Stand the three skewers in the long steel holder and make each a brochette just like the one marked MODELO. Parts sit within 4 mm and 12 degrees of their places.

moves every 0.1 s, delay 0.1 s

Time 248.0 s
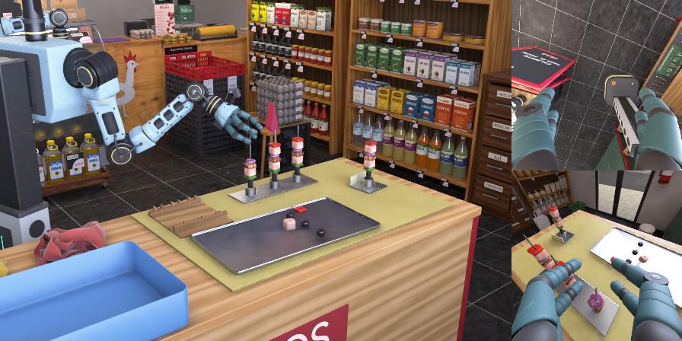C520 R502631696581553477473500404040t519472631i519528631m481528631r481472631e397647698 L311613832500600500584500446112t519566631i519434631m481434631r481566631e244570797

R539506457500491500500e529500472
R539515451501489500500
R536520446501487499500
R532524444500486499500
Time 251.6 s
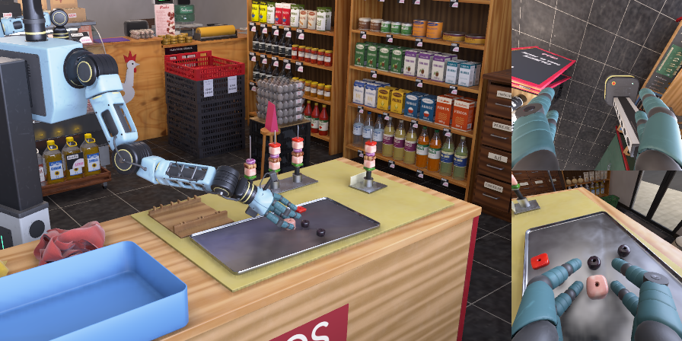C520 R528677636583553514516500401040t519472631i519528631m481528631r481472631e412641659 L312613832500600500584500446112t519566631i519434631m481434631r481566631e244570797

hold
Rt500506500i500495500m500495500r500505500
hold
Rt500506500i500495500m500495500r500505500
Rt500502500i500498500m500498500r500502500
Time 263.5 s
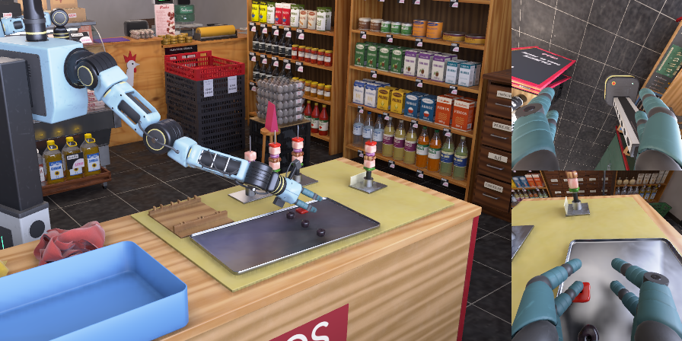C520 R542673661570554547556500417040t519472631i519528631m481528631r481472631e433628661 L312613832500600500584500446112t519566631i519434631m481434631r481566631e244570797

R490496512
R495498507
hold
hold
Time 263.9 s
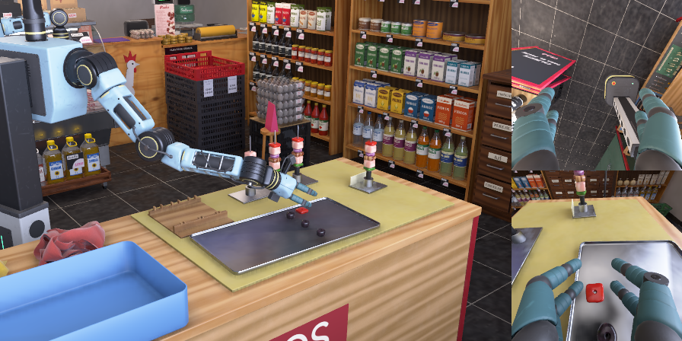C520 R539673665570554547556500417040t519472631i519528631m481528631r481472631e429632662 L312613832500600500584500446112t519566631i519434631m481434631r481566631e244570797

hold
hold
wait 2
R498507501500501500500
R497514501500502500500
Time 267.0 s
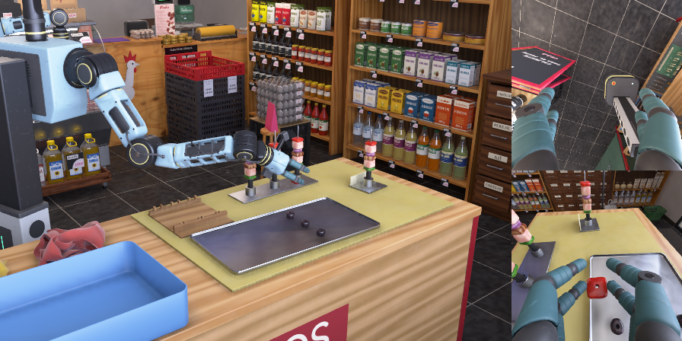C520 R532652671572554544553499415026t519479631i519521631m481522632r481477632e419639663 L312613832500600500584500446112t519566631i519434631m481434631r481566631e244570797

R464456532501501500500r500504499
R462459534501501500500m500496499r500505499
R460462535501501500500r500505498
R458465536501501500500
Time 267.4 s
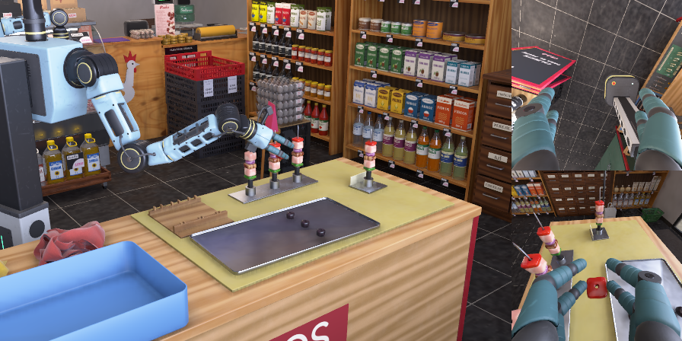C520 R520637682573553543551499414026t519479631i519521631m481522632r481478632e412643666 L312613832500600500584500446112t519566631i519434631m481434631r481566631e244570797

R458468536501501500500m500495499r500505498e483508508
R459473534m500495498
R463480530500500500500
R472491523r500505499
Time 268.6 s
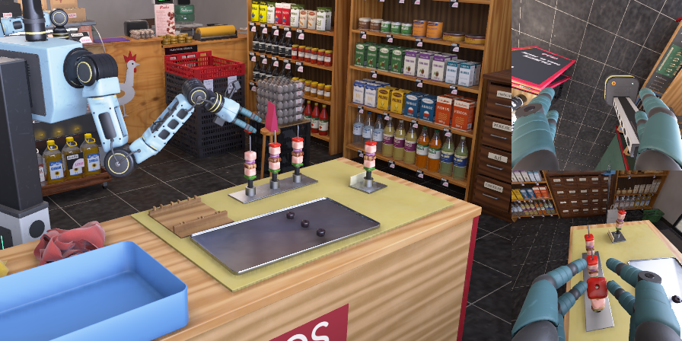C520 R499626700574553542550499413026t519479631i519521631m481522631r481478631e402647670 L312613832500600500584500446112t519566631i519434631m481434631r481566631e244570797

Rr500507498
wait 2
R500500498m500493498
hold
Rr500507499
Rm500492498
hold
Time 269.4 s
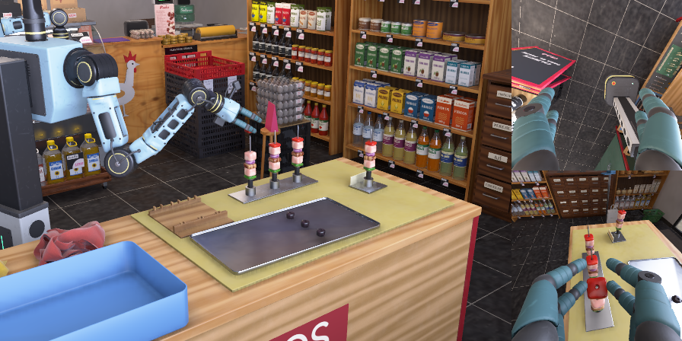C520 R499626700574553542550499413026t519479631i519521631m481522631r481478631e402647670 L312613832500600500584500446112t519566631i519434631m481434631r481566631e244570797

hold
R499506498501500500500r500508498
R499512498
R499517498
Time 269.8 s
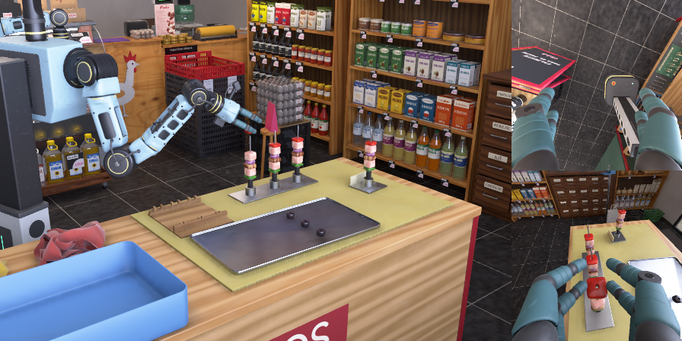C520 R499628699574553542550500413026t519479631i519521631m481522631r481478632e400648670 L312613832500600500584500446112t519566631i519434631m481434631r481566631e244570797

R499520498m500492498
R499526499
R499532499
R499531499r500509497
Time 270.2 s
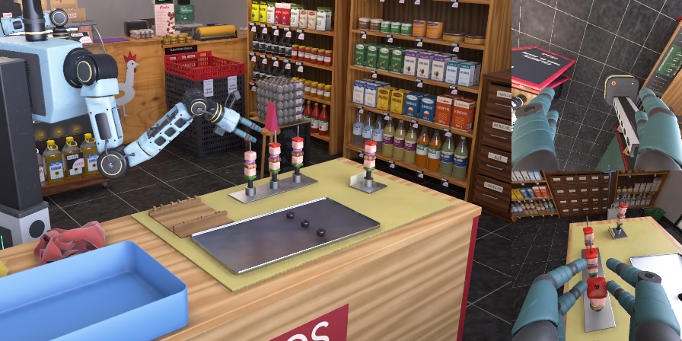C520 R499636699574553542550500413026t519479631i519521631m481521631r481478632e395649671 L312613832500600500584500446112t519566631i519434631m481434631r481566631e244570797

R499524499
R500514499
Rm500491498
R500502499
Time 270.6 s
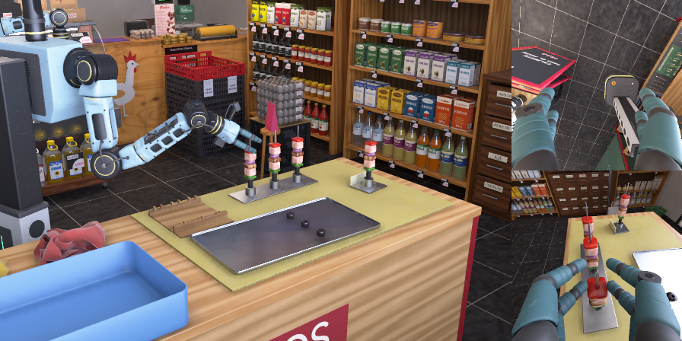C520 R499642699574553542550500413026t519479631i519521631m481522631r481479631e391649672 L312613832500600500584500446112t519566631i519434631m481434631r481566631e244570797

hold
hold
Rt500488500i500512500m500504499r500495499
Rm500506499r500493499
Rm500508499r500492499
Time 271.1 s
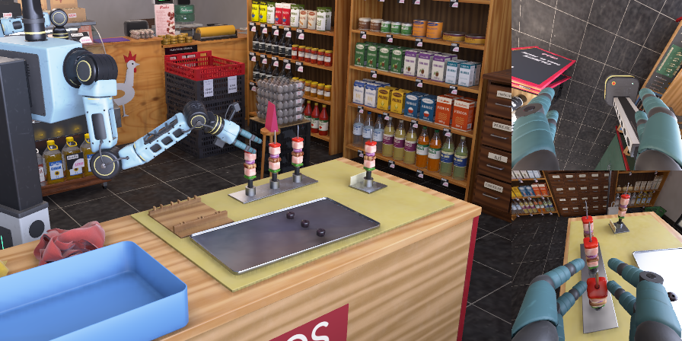C520 R499643699574553542550500413042t519470631i519528631m481524631r481476630e391649672 L312613832500600500584500446112t519566631i519434631m481434631r481566631e244570797

Rm500508500r500492500
Rr500494501
Ri500501500m500504501
R499494499
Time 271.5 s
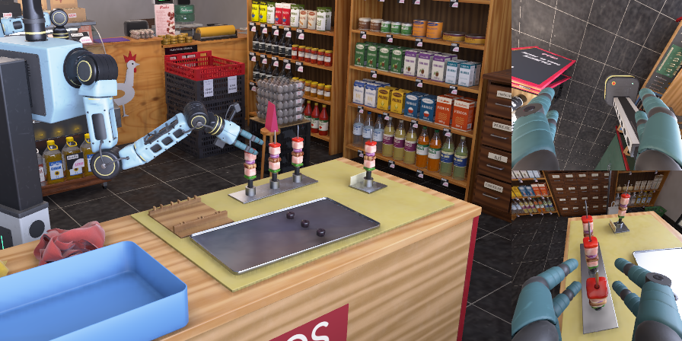C520 R499643699574553542550500413049t519467631i519532631m481532631r481468631e391649672 L312613832500600500584500446112t519566631i519434631m481434631r481566631e244570797

R500485499
R500473498
R500462496
R500457487
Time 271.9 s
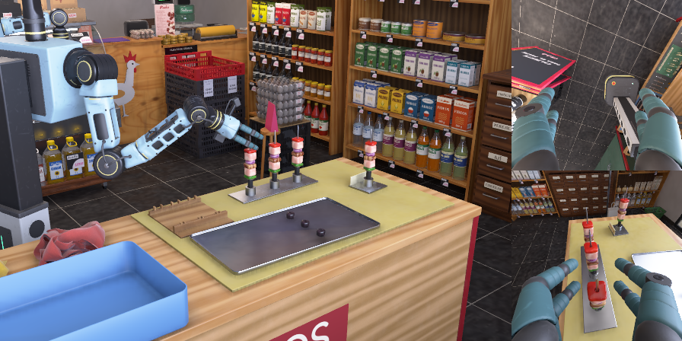C520 R499635699574553542550500413049t519467631i519533631m481533631r481467631e395649671 L312613832500600500584500446112t519566631i519434631m481434631r481566631e244570797

R500457473
R500461459
R498464451
R496465448e522488475
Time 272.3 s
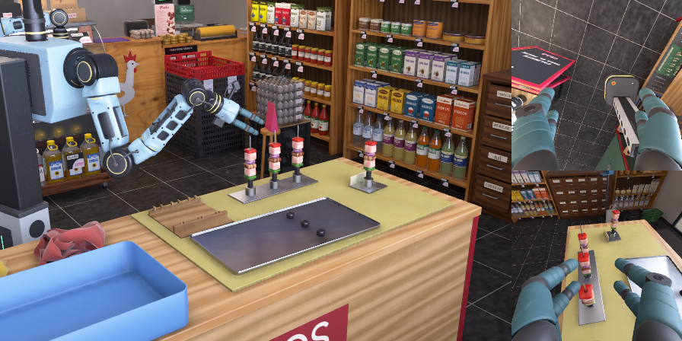C520 R499621687573553542550500413049t519467631i519533631m481533631r481467631e404646666 L312613832500600500584500446112t519566631i519434631m481434631r481566631e244570797

R495466449
R494471456
R495478467
R496485480
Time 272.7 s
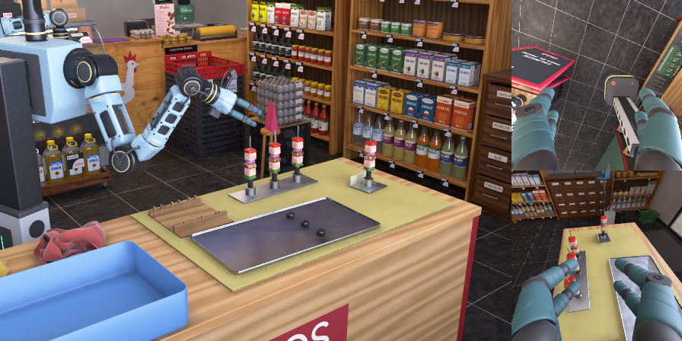C520 R497611672573553543550500413049t519467631i519533631m481533631r481467631e411642659 L312613832500600500584500446112t519566631i519434631m481434631r481566631e244570797

R498492489
R499496495
hold
hold
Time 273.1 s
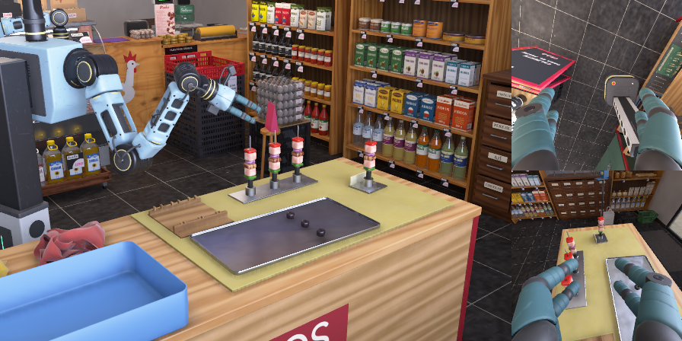C520 R497609669573553542550500413049t519467631i519533631m481533631r481467631e412641657 L312613832500600500584500446112t519566631i519434631m481434631r481566631e244570797

hold
hold
hold
hold
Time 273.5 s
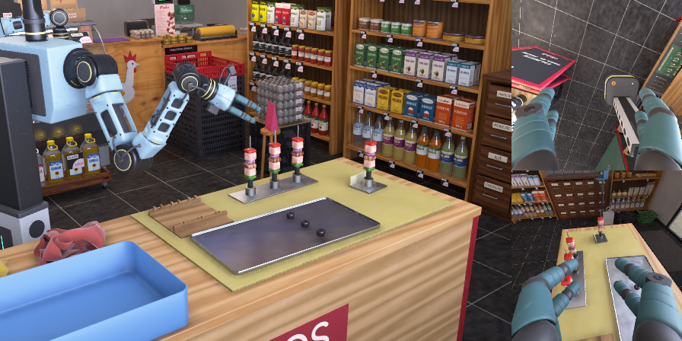C520 R497609669574553542550500413049t519467631i519533631m481533631r481467631e412641657 L312613832500600500584500446112t519566631i519434631m481434631r481566631e244570797

hold
hold
hold
hold
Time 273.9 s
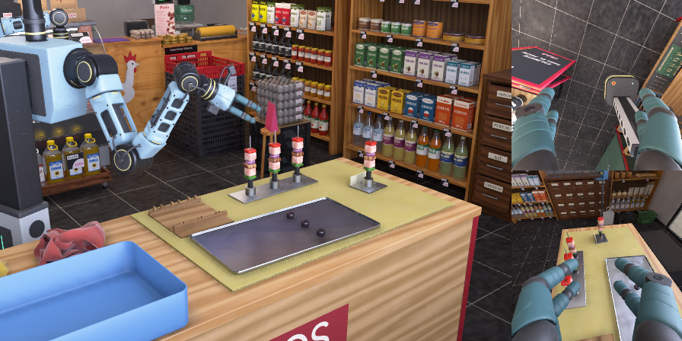C520 R497609669574553542550500413049t519467631i519533631m481533631r481467631e412641657 L312613832500600500584500446112t519566631i519434631m481434631r481566631e244570797

done
